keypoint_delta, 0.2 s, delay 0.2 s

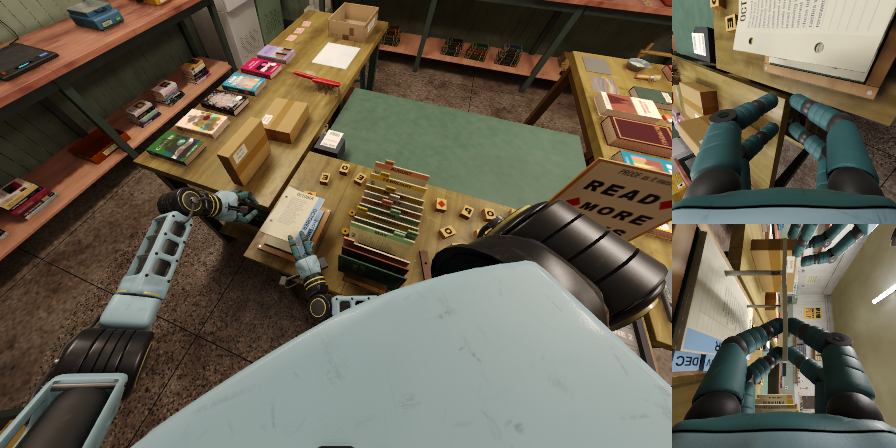R -120 621 306, -40 1 91, -1 -100 0, 0, tips 18 -5 130, 19 8 131, -19 8 130, -19 -6 130. L -274 590 402, 33 80 51, -14 57 -81, 11, tips 19 13 131, 19 -14 131, -19 -14 131, -19 14 131. Base. Head -30 60. Camera 739, 0 87 50, 100 0 0

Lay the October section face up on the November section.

R493501506500502499499502499t500527482i500459466m500461465r500539465 L500500500499503496501497504t500500500i500500500m500500500r500500500 B500500500
